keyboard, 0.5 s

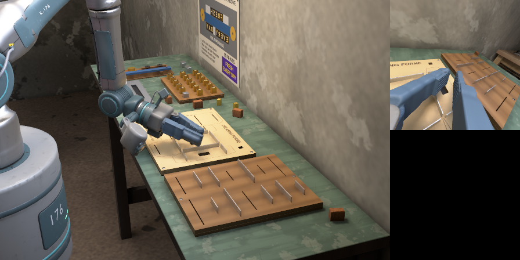R -12 601 1246, 88 32 -36, -37 -4 -93, 13. Base. Camera 651, -1 42 91, 100 3 0

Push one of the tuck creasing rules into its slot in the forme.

> d1 f5 s107 e34 j2
